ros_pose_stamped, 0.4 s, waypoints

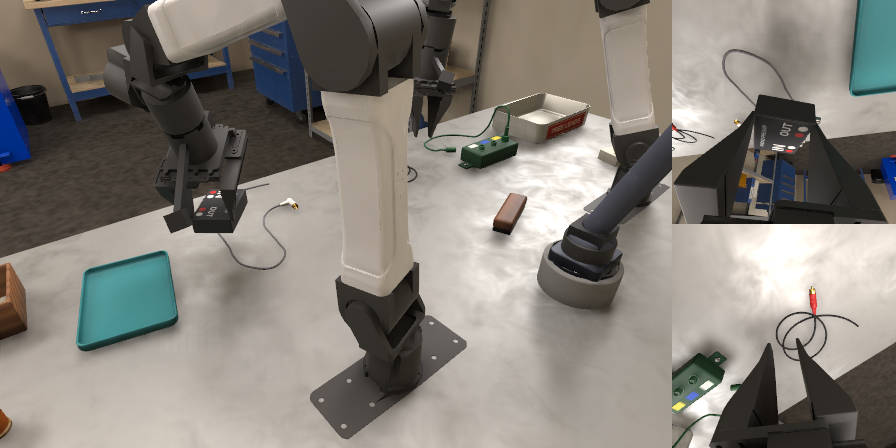R 351 -57 113, 7 15 -99, 49 86 16, 26. L 371 369 100, 30 -28 -91, 68 73 0, 59. Camera -179 548 437, 67 -49 -56, -61 -79 -4
right_pose: {position: {x: 0.3513, y: -0.0566, z: 0.1133}, orientation: {x: 0.257, y: 0.963, z: 0.079, w: 0.013}}
right_gripper: {position: 0.0257}
left_pose: {position: {x: 0.3710, y: 0.3689, z: 0.0998}, orientation: {x: 0.357, y: 0.911, z: -0.077, w: 0.192}}
left_gripper: {position: 0.0592}

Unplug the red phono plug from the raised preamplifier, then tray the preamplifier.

right_pose: {position: {x: 0.3485, y: -0.0584, z: 0.1128}, orientation: {x: 0.257, y: 0.963, z: 0.079, w: 0.013}}
left_pose: {position: {x: 0.3745, y: 0.4500, z: 0.0930}, orientation: {x: 0.303, y: 0.929, z: -0.066, w: 0.204}}
left_gripper: {position: 0.0497}
